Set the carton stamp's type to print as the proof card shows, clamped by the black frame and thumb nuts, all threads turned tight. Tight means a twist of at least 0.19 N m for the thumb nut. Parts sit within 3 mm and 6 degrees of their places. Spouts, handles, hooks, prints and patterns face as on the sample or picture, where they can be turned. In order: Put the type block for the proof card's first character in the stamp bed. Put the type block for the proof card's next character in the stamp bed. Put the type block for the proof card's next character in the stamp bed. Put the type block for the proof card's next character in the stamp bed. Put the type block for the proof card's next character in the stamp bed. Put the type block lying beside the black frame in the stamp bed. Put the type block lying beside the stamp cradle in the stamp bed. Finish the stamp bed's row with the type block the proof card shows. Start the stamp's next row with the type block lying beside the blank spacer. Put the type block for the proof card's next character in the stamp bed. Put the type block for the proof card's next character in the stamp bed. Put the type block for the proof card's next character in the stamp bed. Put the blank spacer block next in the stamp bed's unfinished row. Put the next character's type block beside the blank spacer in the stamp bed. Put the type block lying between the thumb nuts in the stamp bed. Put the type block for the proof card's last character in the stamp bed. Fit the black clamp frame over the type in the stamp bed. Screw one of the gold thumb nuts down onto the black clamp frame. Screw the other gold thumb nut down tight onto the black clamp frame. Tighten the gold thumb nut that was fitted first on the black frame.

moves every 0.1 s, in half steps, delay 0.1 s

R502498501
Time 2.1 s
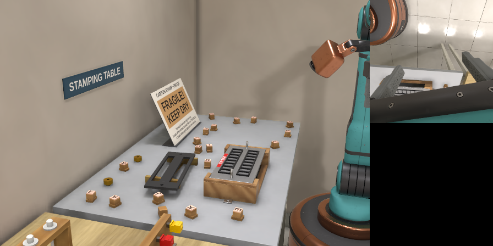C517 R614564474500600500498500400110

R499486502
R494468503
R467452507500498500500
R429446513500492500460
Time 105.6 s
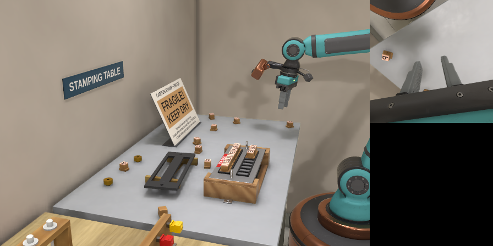C517 R598602631491599505440498420037

R563538610492570489500
R561546609491566491500
R558554602493554492500
R552562592496540495500
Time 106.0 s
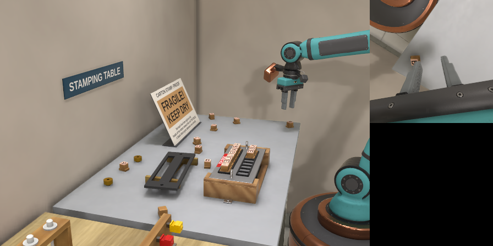C517 R608608648498600501414499449037

R539562570497524496500
R525554546
R514536524
R506520510
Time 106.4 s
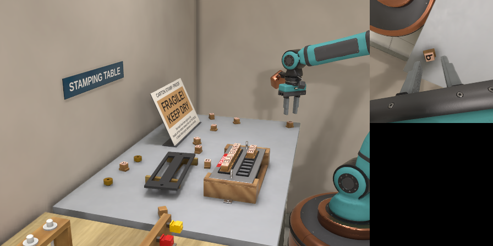C517 R613617659499600499408499462037

hold
hold
R502500501
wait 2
R502502501
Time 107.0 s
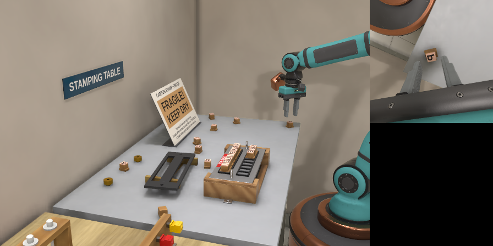C517 R614619660500600500408500462037

R502516501
R502532501
R503546499500498500500
R503550499
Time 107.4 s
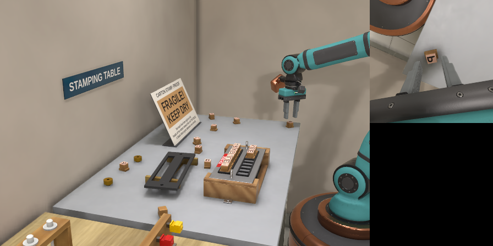C517 R614622660500600500408500462037

R502540501
R500526500
hold
hold
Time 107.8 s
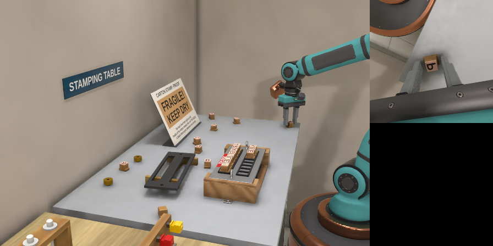C517 R614629660500600500408500461037

R502500501
R502500501500500500477
hold
hold
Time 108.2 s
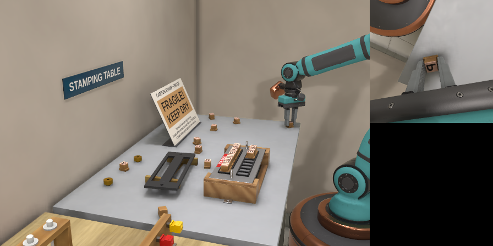C517 R614629660500600500408500461020

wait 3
R500478496
R495456488
R481426460500492500500
R465410431500480500500
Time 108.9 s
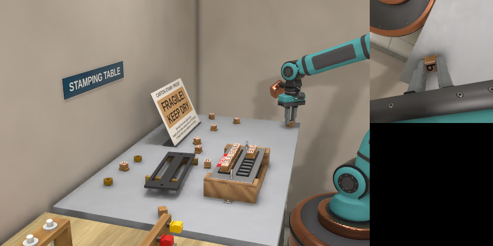C517 R614627660500600500408500461020

R452414405500462500500
R446428390499448502500
R444444387497438501500
R443458384497432501500
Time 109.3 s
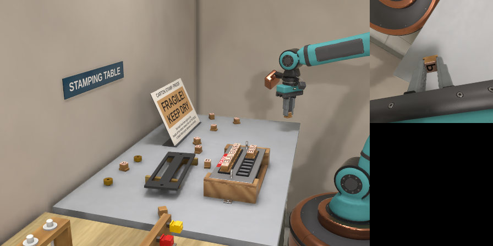C517 R607613647500600501416501446020

R441466383497430501500
R439472382497428501500
R439478382497428501500
R438480379497426501500
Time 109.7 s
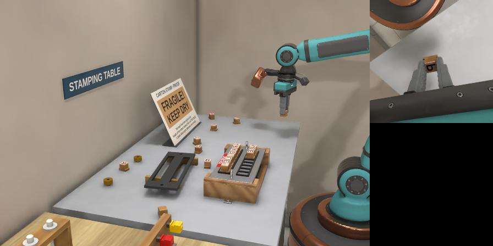C517 R597607628500600501443501418020

R438484377497426501500
R436486371497422501500
R431488364497418501500
R425488354498412499500
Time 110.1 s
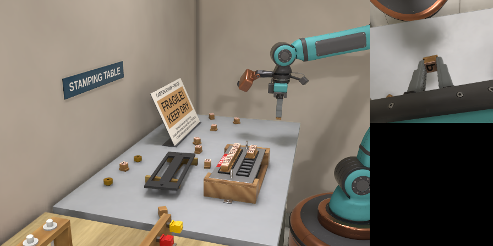C517 R587604608500600501481501402020

R422492347498408499500
R419494344496406498500
R420496342496406500500
R422496343496406500500
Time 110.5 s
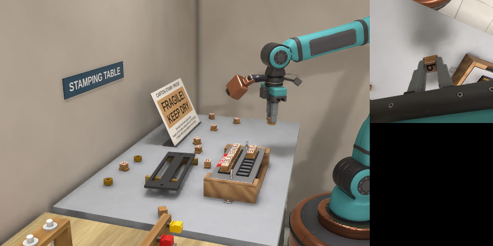C517 R575603585500600502531502405020

R422498343497406501500
R422498343498408499500
R423500346498416499500
R424504351498426499500
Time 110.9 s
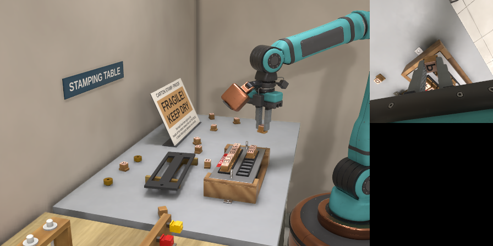C517 R562602559500600501575501434020

R433510369498446499500
R444518390497464501500
R462524424497480501500
R478526453
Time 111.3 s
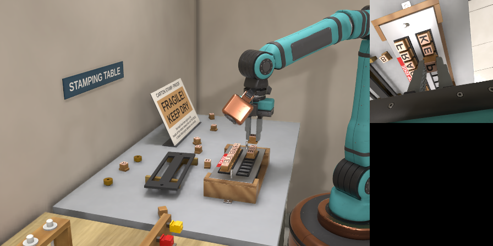C517 R550603537500600501593500463020

R490520481
hold
hold
R502500501
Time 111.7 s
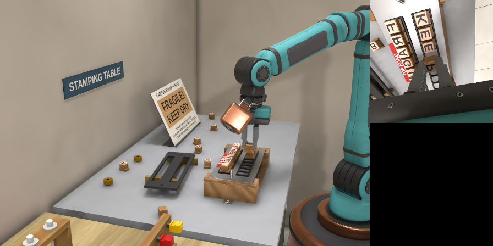C517 R547607531500600500595500467020

hold
hold
R502512501
R502526501
R502536501
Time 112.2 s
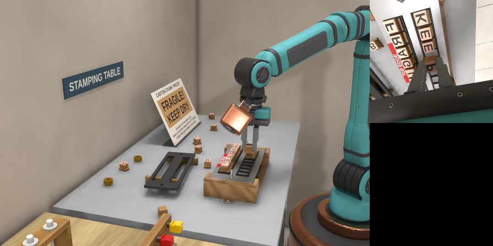C517 R547608531500600500595500467020

R502536501
R502528501
R502522501
R502514501
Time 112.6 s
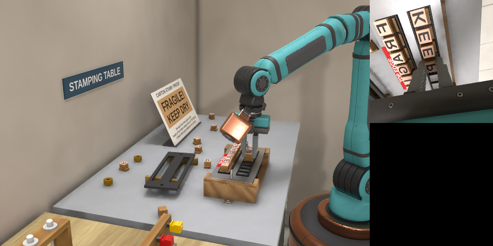C517 R547614531500600500595500467020

R502510501500502500517
hold
hold
hold
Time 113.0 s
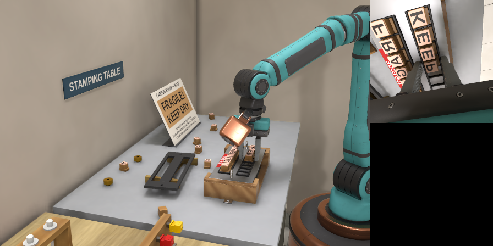C517 R547616531500600500594500467037

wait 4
R501498503
R501496503
hold
hold
hold
R499478502
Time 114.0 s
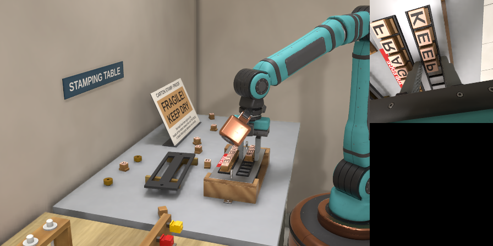C517 R547616531500600500594500466037

R495456497
R477430480500506500500
R453420461500516500500
R419434431500532500500
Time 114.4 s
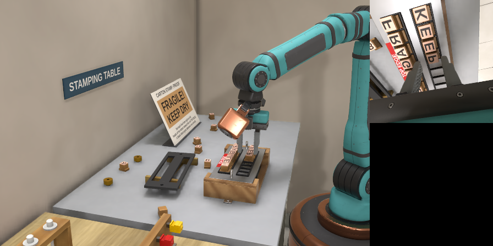C517 R545609529500600500594500465037

R394460410500546500500
R378484394500554500500
R372496389500558500500
R370504388500560500500
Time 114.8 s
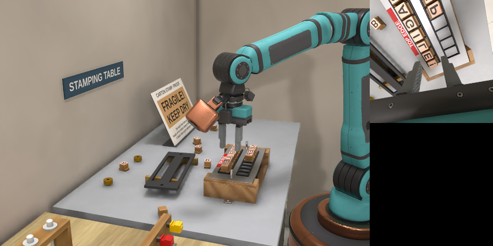C517 R528602515500600500582500443037

R370510388499560502500
R370520388499560502500
R372528389499560502500
R376538393500558500500
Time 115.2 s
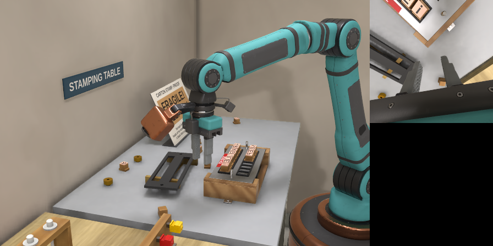C517 R507604496500600500558500419037

R384548400500554500500
R401556414499542502500
R421558432499530502500
R449550456
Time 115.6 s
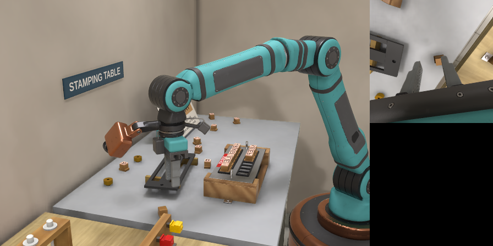C517 R488612480501600500532500405037

R472538476
R490522490
hold
hold
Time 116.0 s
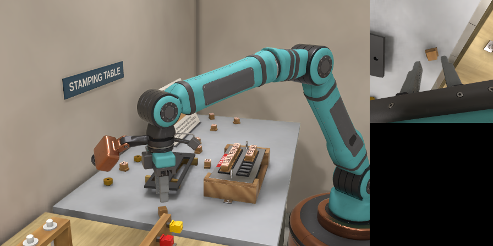C517 R483619475500600500528500404037

hold
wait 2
R504514502
R504532502500502500500
R504548502
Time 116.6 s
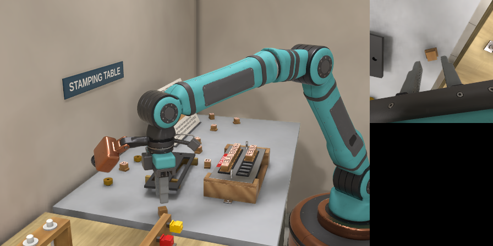C517 R483620475500600500528500404037

R502550501
R502540501
R502524501
hold
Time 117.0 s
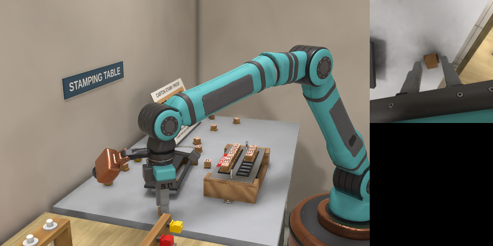C517 R483628475500600500527500404037

hold
hold
R501496503500500500477
hold
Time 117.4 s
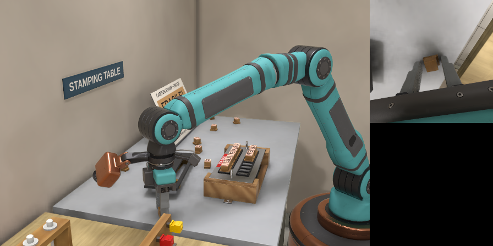C517 R483629475500600500527500404037

hold
hold
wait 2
R505480503
R511458508500498500500
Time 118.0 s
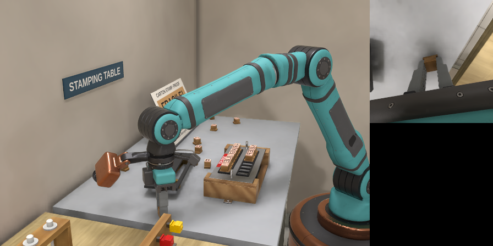C517 R483629475500600500527500404020

R529428525499490502500
R554406543499480502500
R581398565500466500500
R600404580500454500500
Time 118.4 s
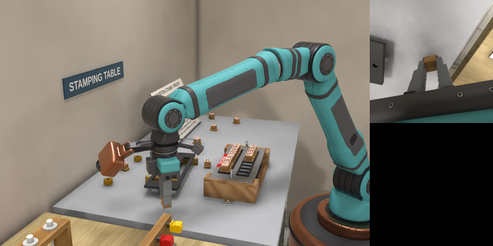C517 R487621478500600500532500405020

R611422588500444500500
R619436595500440500500
R624452598500440500500
R627464602501440498500
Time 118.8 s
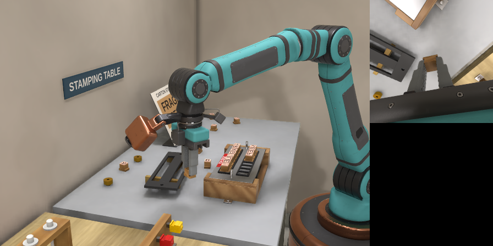C517 R503607491499600500557500418020

R628476603501440498500
R628486603501440498500
R625494601500444500500
R619498595500448500500
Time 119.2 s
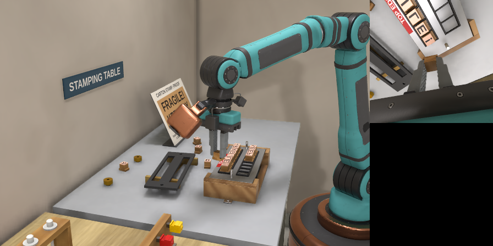C517 R524603508500600500582500443020

R604508585500460500500
R586516568501474498500
R557524545501486498500
R534524525
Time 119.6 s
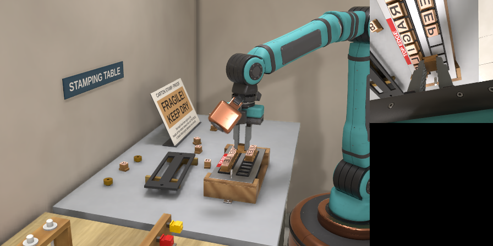C517 R541604522499600500594501465020

R514516512
R506508506
hold
hold
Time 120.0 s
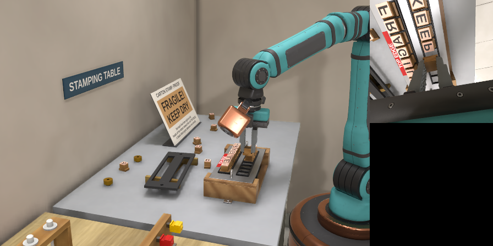C517 R545607525500600500594500467020

hold
R502510501
R502524501
R502534501
R502534501
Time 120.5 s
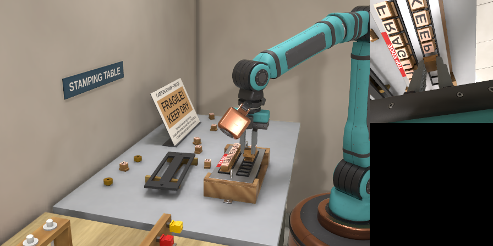C517 R545609525500600500594500467020

R502528501
R502522501
hold
R501506503500500500517
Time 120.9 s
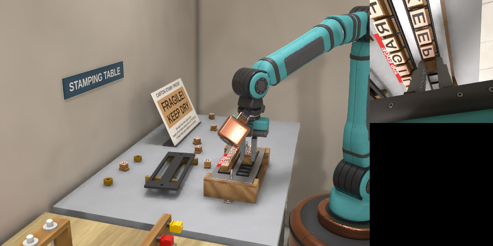C517 R545615525500600500594500467020

R502504501
hold
hold
hold
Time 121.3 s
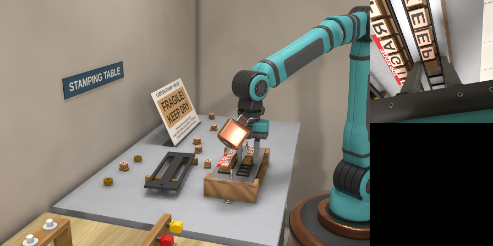C517 R545616525500600500594500467037

hold
R500476504
R497452510499504502500
R484426533496520503500
R468418562494540503500
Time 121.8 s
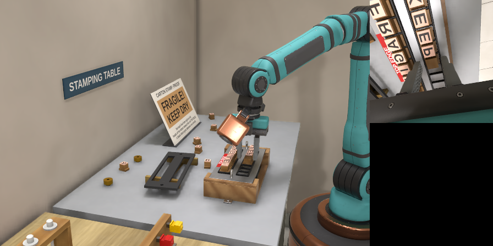C517 R545612526500600500594500466037

R445434600490572506500
R429462630489598508500
R416484648489616512500
R413496658490622515500
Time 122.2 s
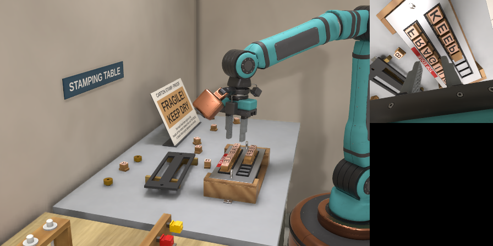C517 R536602541496600495573500431037

R411506661492624518500
R410514663497624519500
R416526657501622519500
R422540646504614518500
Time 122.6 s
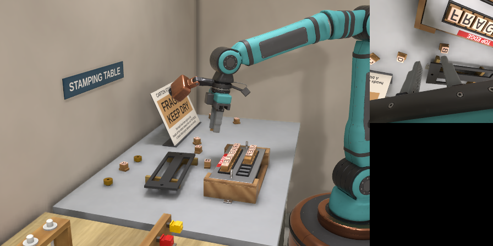C517 R521603567484599497511499401037

R440558618504590514500
R458570584505564512500
R476568548503536506500
R489552524
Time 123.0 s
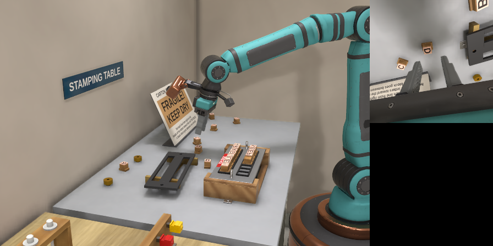C517 R511613585479597508462499407037

R497532510
R500514504502502501500
hold
hold
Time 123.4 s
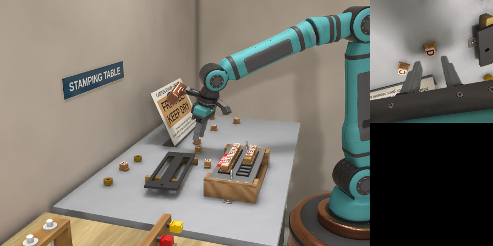C517 R510618587478597510458500409037

hold
hold
hold
R503498499
R503500499
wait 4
R503514499
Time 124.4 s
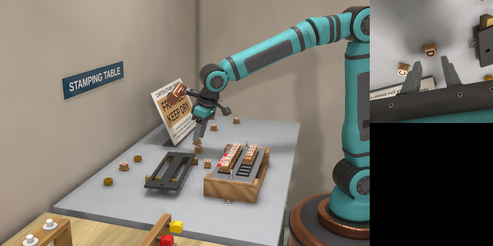C517 R510619587478597510458500409037

R503532499500502500500
R501548498
R500550500
R500538500
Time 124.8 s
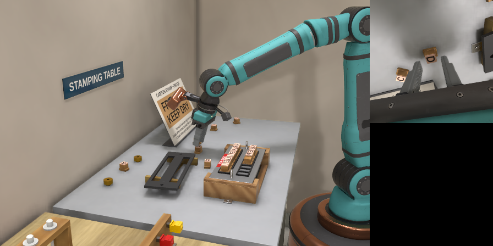C517 R510624587478597510457500410037

R502524501
hold
hold
hold
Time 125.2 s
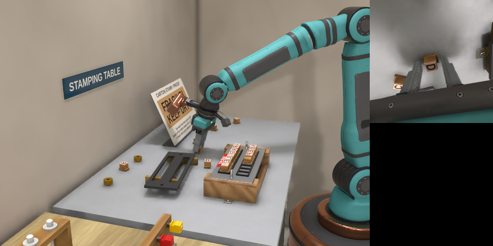C517 R510629587478597510457500410037

R502498501500500500477
hold
hold
hold
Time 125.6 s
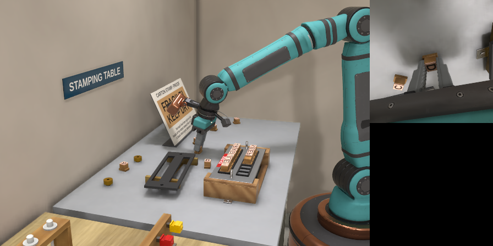C517 R510629587478597510457500410020

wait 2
R504478497
R507454488500496500500
R520420459500478500500
R535400428500452500500
R552396394500420500500
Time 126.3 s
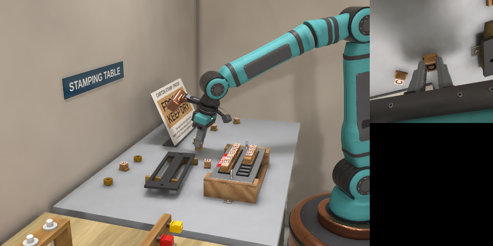C517 R511623585478597510460500408020

R561404372499398502500
R568422355497384501500
R573438346497378501500
R579456340498374499500
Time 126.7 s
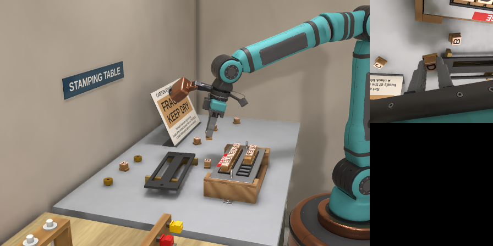C517 R520607566476597499509501400020

R581472337498374499500
R582484342496380498500
R577496351496390498500
R569506371496412498500
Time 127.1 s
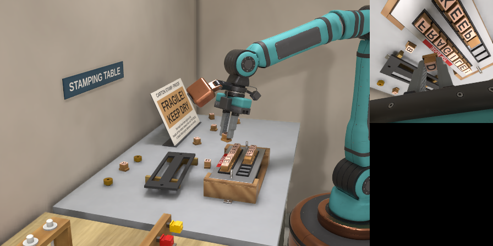C517 R532602540482597484571502430020

R556516394496438498500
R539524428498464499500
R525528459
R512522482498494499500
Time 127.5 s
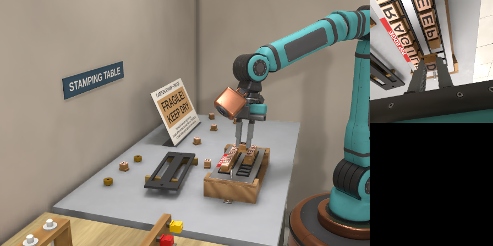C517 R542604522491597478594501465020

hold
hold
hold
hold
